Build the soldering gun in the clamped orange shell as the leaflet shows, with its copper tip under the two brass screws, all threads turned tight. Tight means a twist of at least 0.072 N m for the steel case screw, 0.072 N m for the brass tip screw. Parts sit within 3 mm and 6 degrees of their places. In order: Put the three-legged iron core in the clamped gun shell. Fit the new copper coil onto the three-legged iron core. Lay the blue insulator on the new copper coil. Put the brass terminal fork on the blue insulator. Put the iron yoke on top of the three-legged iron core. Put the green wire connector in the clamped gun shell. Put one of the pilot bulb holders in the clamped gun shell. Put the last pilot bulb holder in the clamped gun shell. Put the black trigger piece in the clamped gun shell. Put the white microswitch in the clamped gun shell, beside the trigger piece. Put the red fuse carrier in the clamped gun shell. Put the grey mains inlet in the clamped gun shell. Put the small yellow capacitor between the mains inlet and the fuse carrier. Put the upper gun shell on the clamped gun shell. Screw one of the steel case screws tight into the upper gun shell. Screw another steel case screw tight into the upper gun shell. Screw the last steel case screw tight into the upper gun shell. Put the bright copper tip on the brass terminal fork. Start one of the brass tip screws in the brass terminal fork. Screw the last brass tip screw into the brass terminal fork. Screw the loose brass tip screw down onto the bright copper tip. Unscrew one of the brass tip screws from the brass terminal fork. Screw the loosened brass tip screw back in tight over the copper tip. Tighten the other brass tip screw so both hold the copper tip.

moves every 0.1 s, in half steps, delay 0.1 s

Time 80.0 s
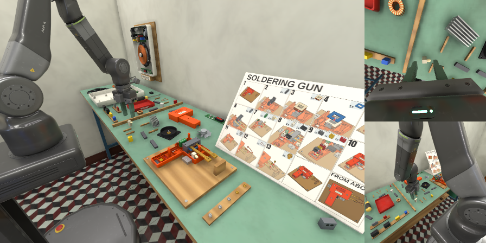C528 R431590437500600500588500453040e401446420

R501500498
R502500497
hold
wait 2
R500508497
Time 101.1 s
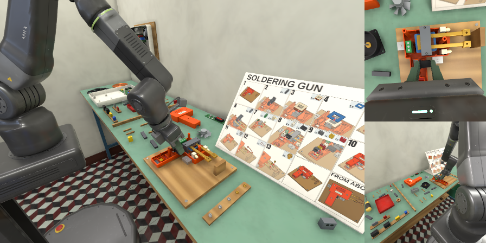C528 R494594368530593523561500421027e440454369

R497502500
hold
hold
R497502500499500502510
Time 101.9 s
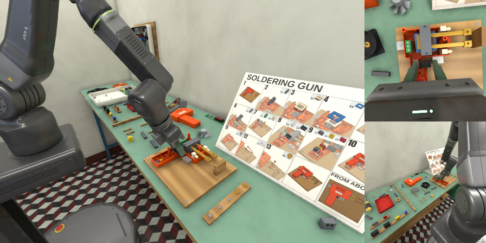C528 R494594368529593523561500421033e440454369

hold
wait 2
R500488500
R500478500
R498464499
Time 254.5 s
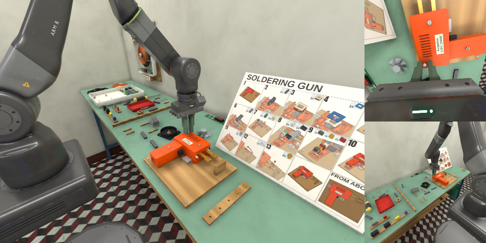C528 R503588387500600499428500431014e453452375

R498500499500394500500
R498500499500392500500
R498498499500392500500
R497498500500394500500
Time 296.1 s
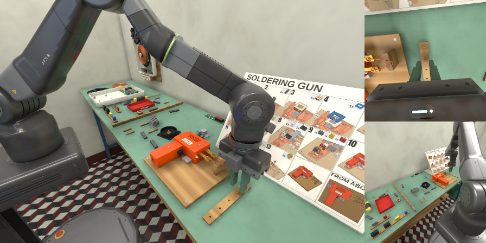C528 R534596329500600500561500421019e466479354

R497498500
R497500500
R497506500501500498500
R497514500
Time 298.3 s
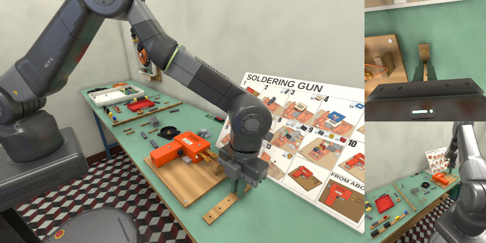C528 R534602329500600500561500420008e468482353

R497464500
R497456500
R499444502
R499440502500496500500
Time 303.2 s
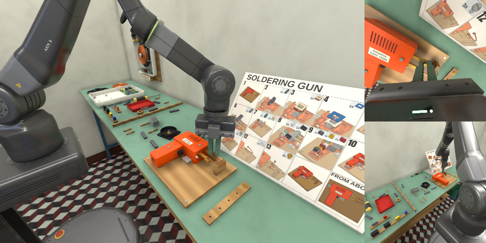C528 R523591357500600500589500454008e458467369

R497498500500612500500
R497498500500612500500
R497498500500610500500
R497498500500610500500
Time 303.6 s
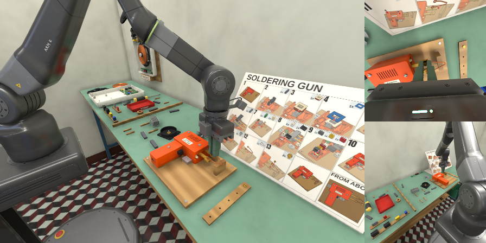C528 R522591357500600500527500404008e458467369

R497498500500610500500
R497498500500610500500
R499498502500610500500
R500498500498612499500
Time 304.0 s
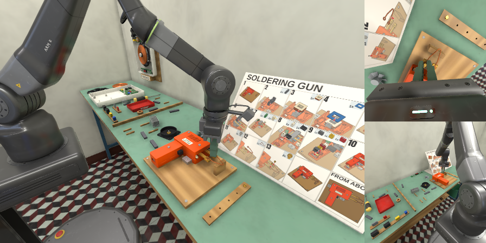C528 R522591357499600500449500414008e458467370

R498498499498612499500
R497498500501610498500
R497498500501610498500
R497498500500610500500
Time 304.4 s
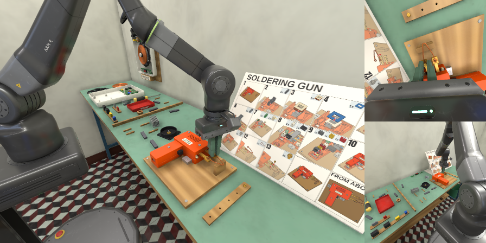C528 R523591357500600500402500478008e458467369

R497498500500610500500
R497498500500610500500
R497498500500610500500
R497498500500610500500
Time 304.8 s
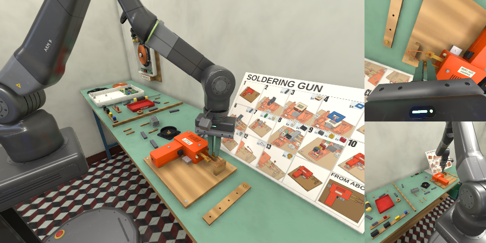C528 R523591357500600500417499556008e458467369

R497498500500612500500
R497498500500604500500
R497498500500566500500
hold
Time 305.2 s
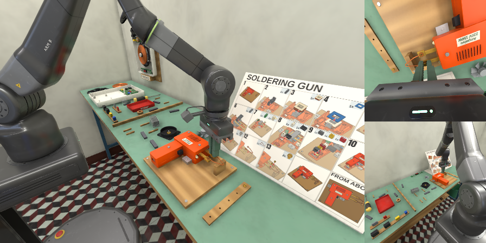C528 R523591357500600501471499596008e458467369

hold
hold
R497498500500500500510
R497498500500500500506
hold
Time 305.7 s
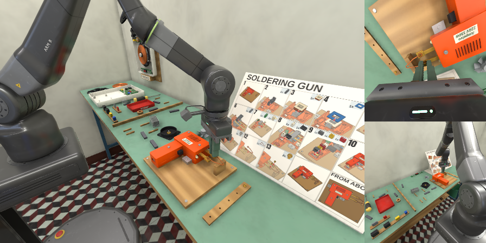C528 R522591357500600501472499596018e458467369

hold
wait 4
R497492500
R497484500
R499474502
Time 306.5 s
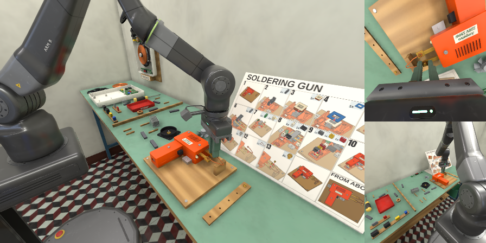C528 R522590357500600501472499596014e457466369

R500470500498496499505
R501472496498472499500
R504476491500444500500
R513478482500420500500
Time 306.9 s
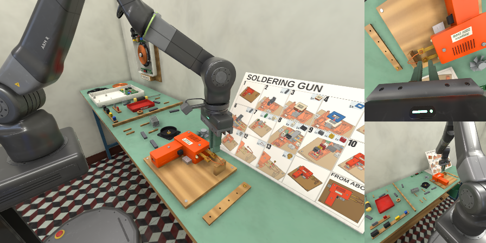C528 R523585357500600500459500591014e455463369

R517482475500406500500
R523488467500400500500
R529492459500398500500
R533496457500398500500
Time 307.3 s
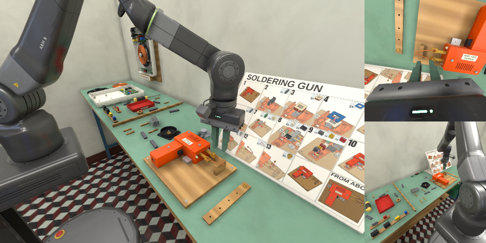C528 R528581351500600500411500545019e457466365

R531498459500398500500
R530502460500396500500
R526506462500396500500
R523512467500398500500
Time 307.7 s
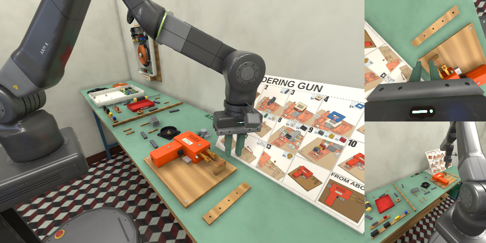C528 R535582342499600500404500471019e462471361

R520518472500398500500
R517524475500398497500
R514528480501398498500
R506532487500398500500
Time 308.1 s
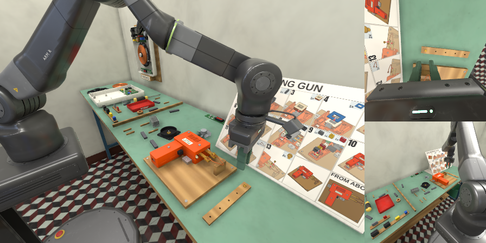C528 R540587336500600500450500414019e466477358

R504532491498396499500
R502528494498396499500
R500524497500400500500
R498518499500412500500
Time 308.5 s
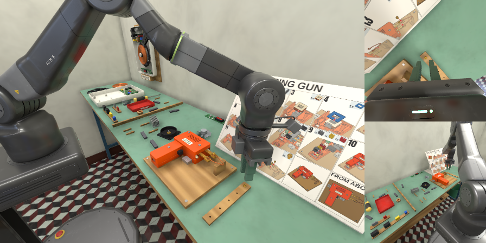C528 R541593334500600500523500403019e469482357

R498512499500430500500
R497506500500458500500
hold
hold
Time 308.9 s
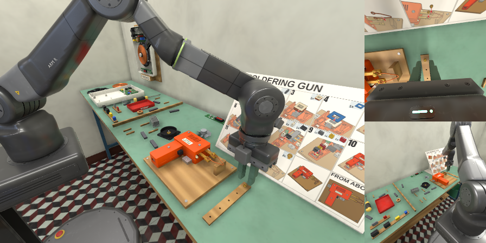C528 R541596334500600500561500421019e469483357

hold
R497506500
R497514500
R497520500
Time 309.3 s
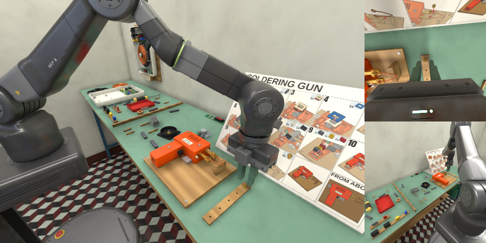C528 R541598334500600500561500421019e470484357

R497522500
R497520500
R498512499
R498504499
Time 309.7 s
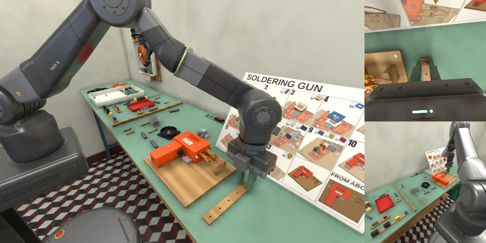C528 R541602334500600500561500421019e471486356

hold
hold
hold
R497496500501500498481
hold
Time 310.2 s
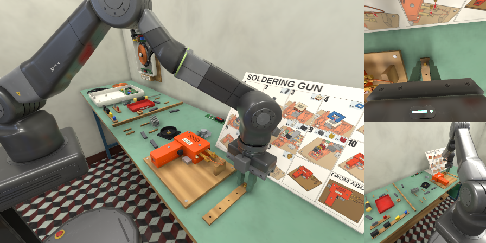C528 R541602334500600500561500421019e471486356

R497498500
hold
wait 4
R499490502
R499480502
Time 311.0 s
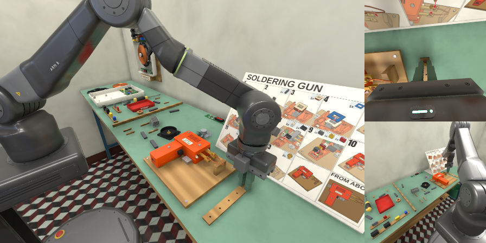C528 R541602334500600500561500421008e471486356

R497464500
R497454500
R497444500
R497438500500494500500
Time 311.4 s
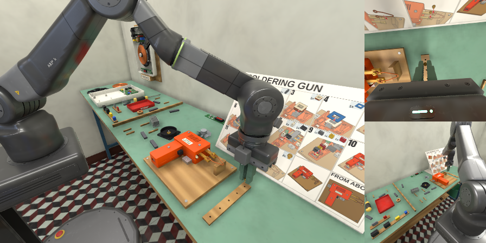C528 R541593334500600500561500421008e468481357

R493444503500472500500
R488456506500446500500
R480466515500424500500
R471470524500410500500
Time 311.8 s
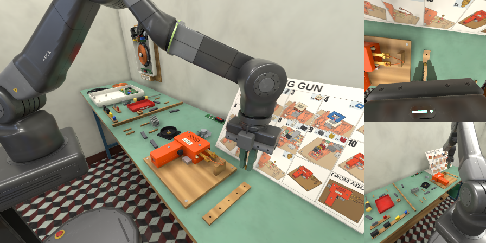C528 R539583336500600501585500447008e464474358

R459476535500404500500
R449484542500402500500
R443492546500402500500
R441498546500402500500
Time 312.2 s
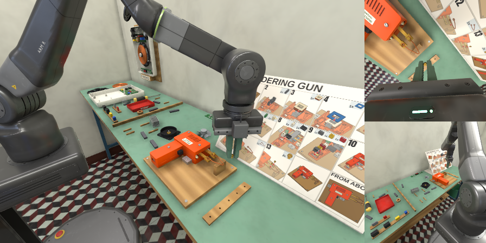C528 R529580344500600500599500515008e457466362

R445506544500402500500
R451512539500402500500
R462520530500402500500
R475522519500404500500
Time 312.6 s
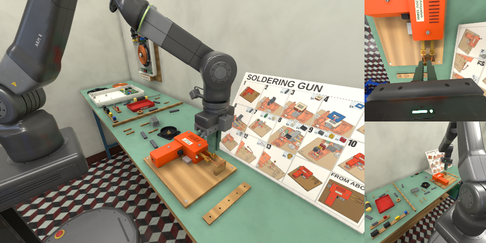C528 R519583352500600500564500577008e453461366

R485522511500414500500
R491518506500432500500
R496510502501460498500
hold
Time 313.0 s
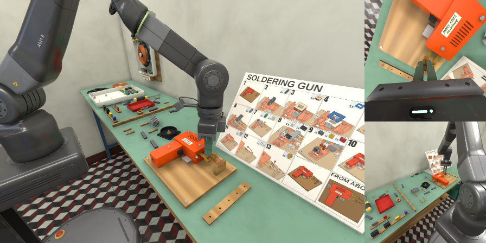C528 R517587354500600500520500598008e454462367

R498498499500498500500
hold
R497498500
hold
R496504502
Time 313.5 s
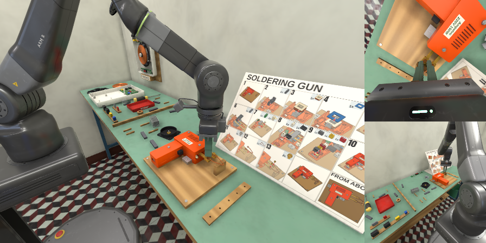C528 R517587353500600500519500598008e454462367

R496512502
R497512500
R497508500
hold
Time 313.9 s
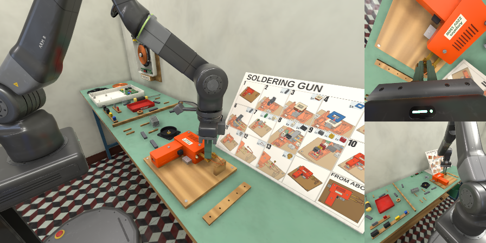C528 R517589354500600500519500598008e455463367

R496500499
R497502498
R498504499
hold
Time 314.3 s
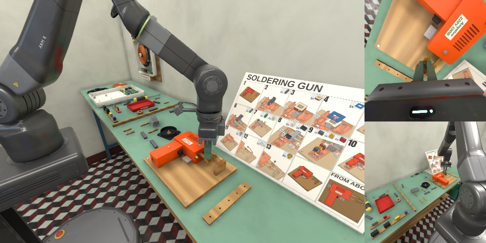C528 R517590353500600500519500598008e455463367

hold
R499502502
R499502504
R498502503
R496502502
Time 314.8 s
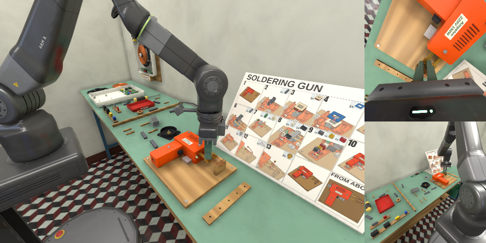C528 R517590354500600500519500598008e455464367

R493502500
R494502498
R495502497
R498502496
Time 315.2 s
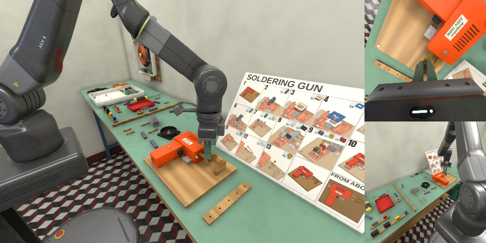C528 R517590353500600500519500598008e455463367

R501502498
R503502500
R502502501
R500502503
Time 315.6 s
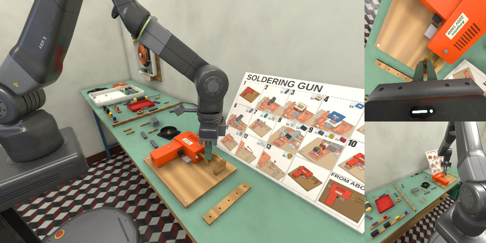C528 R517590353499600500519500598008e456464367

R498502503
R496502502
hold
hold
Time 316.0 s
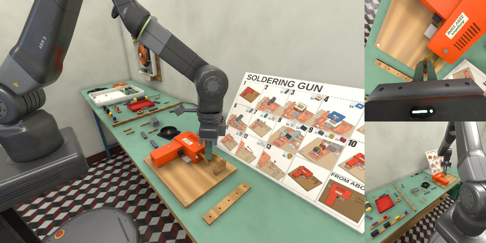C528 R518590353500600500519500598008e455464367

R495502507
R494502508
R494502505
R492502501
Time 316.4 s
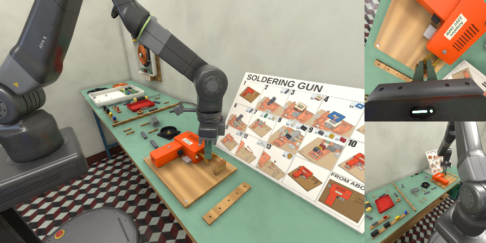C528 R517590354500600500519500598008e455463368

R491502499
R493502495
R496502495
R499502494
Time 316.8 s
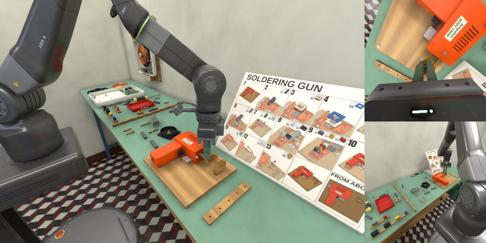C528 R517590354500600500519500598008e455463367

R502502497
R504502498
R503500502
R501500506
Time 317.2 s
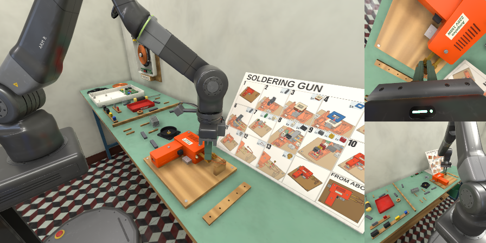C528 R517590353500600500519500598008e455464367

R497502505
R493502503
hold
hold
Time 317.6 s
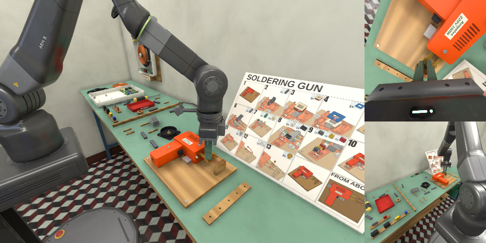C528 R517590354500600500519500598008e455463367

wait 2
R496502502
hold
R493502503
R493502500
hold
R497502498
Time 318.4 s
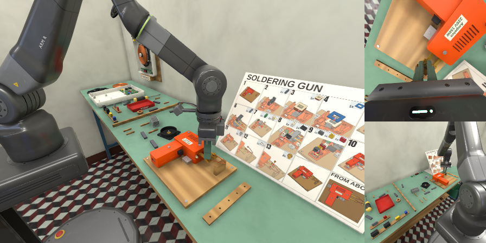C528 R517590354500600500519500598008e455463367

R498502496
R500502497
R500502500
hold
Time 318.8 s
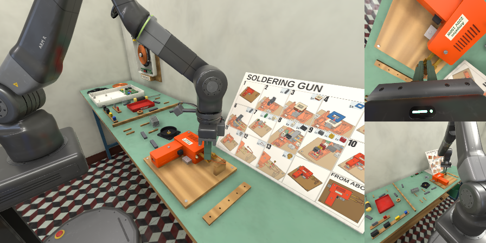C528 R517590353500600500519500598008e455464367

R500502503
R499502502
R496502502
hold
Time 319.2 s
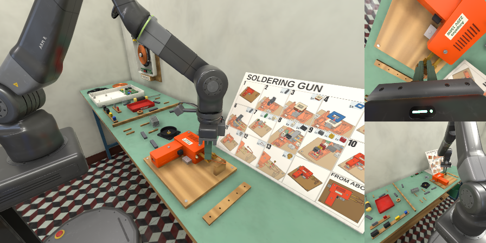C528 R517590353500600500519500598008e455464367

hold
hold
R498502503
hold
R495502504
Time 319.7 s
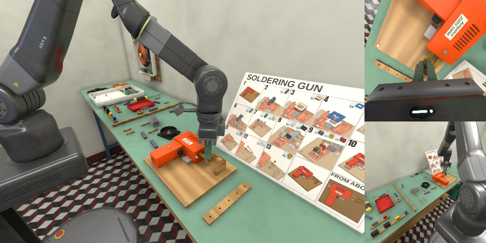C528 R517590354500600500519500598008e455464368

hold
R494502498
R495500497
R498498496
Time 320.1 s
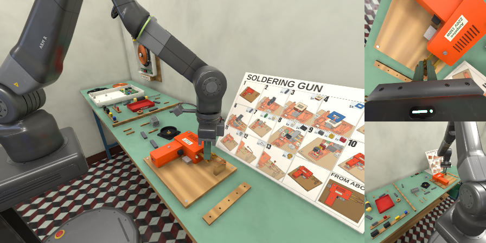C528 R517590354500600500519500598008e455463367

R500498497
R501500498
R503500500
R502498501
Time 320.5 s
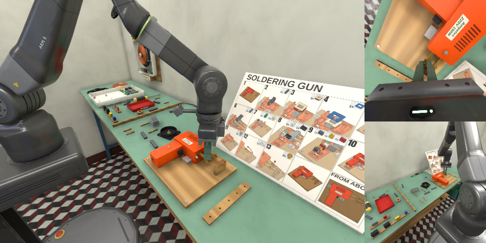C528 R517590353500600500519500598008e456464367

R499498504
hold
R494500501
hold
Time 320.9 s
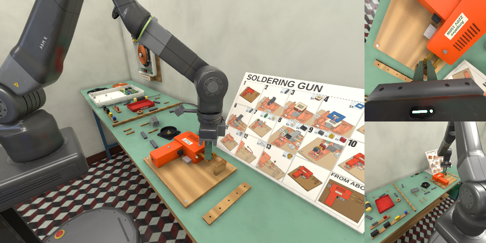C528 R517590354500600500519500598008e456464367

hold
hold
R497498500500502500500
R497500500500506500500
R497500500500518500500
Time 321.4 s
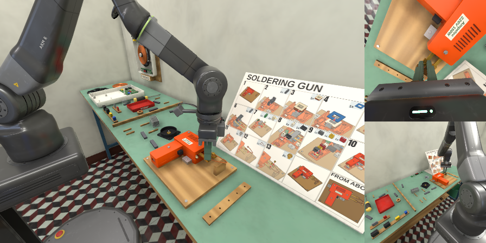C528 R517590353500600500520500598008e455464367

R497500500500536500500
R497500500500566500500
R499498502500594500500
R499498502500608500500
